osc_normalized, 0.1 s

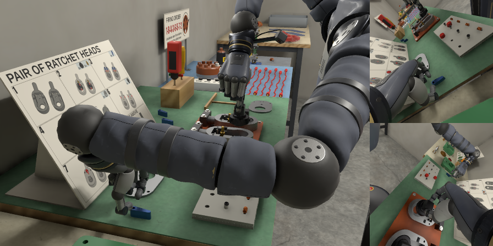R 322 53 114, 0 -1 -100, 0 100 -1, 10, tips 15 29 124, 16 64 125, 7 45 63, -10 42 56, -22 41 51. L 460 433 23, -1 0 -100, 5 100 0, 13, tips 18 -27 106, 17 -67 108, 7 -43 74, -10 -40 66, -22 -39 59. Base. Camera 195 964 422, 27 -89 -37, -96 -29 0

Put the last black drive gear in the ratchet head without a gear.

[-0.001, -0.002, -0.053, 0.006, 0.001, 0.001, 1.00, 0.000, 0.000, 0.000, 0.000, 0.000, 0.000, 0.000, 0.000, 0.000, 0.000, 0.000, 0.000, 0.000, 0.000, 0.000, 0.000, 0.000, 0.000, 0.000, 0.000, 0.000, 0.73, 0.000, 0.000, 0.000, 0.000, 0.000, 0.000, 0.000, 0.000, 0.000, 0.000, 0.000, 0.000, 0.000, 0.000, 0.000, 0.000, 0.000, 0.000]
